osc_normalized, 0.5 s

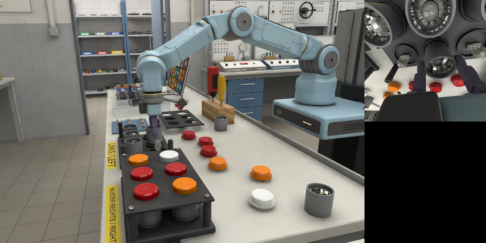R 737 138 70, 1 6 -100, 1 -100 -6, 48. Base. Camera 831 952 335, -21 -94 -28, -97 23 -3

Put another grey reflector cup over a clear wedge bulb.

[0.007, 0.028, -0.016, 0.000, 0.000, 0.000, -0.13, 0.000, 0.000, 0.000]
